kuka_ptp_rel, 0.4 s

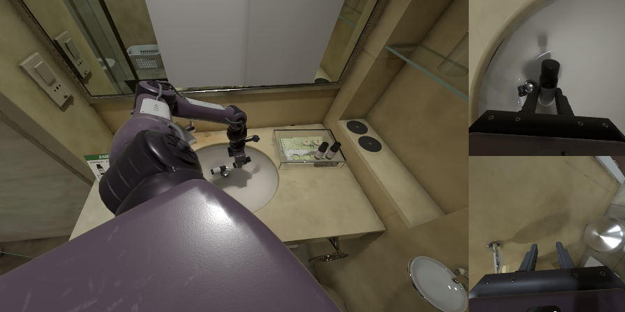R joints -46 37 -38 133 66 -23 -92, 297 -256 887, 77 -28 -57, -61 -4 -79, 36. L joints 35 75 -66 83 -56 -7 -109, 389 480 783, 5 -3 -100, -36 -93 1, 31. Torso joints 791. Base. Head 57 52. Camera 93 65 1495, 33 51 -79, 84 -55 0

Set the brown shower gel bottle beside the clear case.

L: PTP_REL {A1 0.74, A2 4.02, A3 3.44, A4 4.20, A5 5.69, A6 11.58, A7 -6.75}
L: GRIP(23.5)
